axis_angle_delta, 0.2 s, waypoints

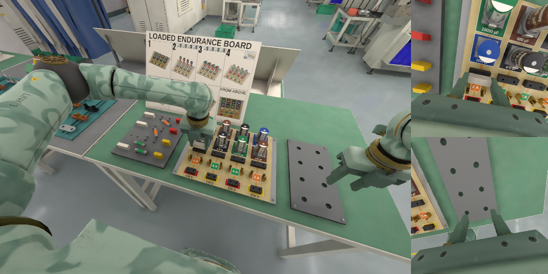R 418 -284 103, 0 0 -100, 0 -100 0, 49. L 466 146 47, -1 0 -100, 0 -100 0, 47. Base. Head 17 50. Camera 145 23 496, 62 19 -76, 29 -96 0

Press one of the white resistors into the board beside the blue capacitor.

right position: 0.0 0.0 0.0
left position: 0.0 0.1 -0.7; gripper: 3.7
base: 0.0 0.0 0.0
